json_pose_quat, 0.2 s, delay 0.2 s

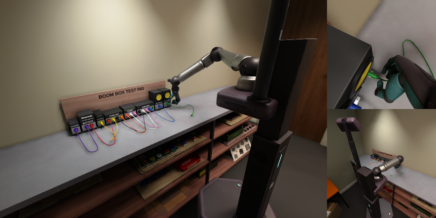R 675 61 48, 32 45 -83, 5 -89 -46, 10, tips 18 29 106, 18 65 107, 6 43 74, -10 40 66, -21 39 60. Base. Camera -317 828 515, 76 -53 -38, -58 -81 -3
{"arm": {"position": [0.675, 0.061, 0.048], "rotation": [0.238, -0.957, 0.014, -0.163], "gripper": 0.010, "thumb": [0.018, 0.029, 0.106], "index": [0.018, 0.065, 0.107], "middle": [0.006, 0.043, 0.074], "ring": [-0.010, 0.040, 0.066], "little": [-0.021, 0.039, 0.060]}, "base": [0.000, 0.000, 0.000]}

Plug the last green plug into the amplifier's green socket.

{"arm": {"position": [0.622, 0.041, 0.086], "rotation": [0.218, -0.934, -0.258, -0.113], "thumb": [0.017, 0.029, 0.106], "index": [0.018, 0.064, 0.107]}}
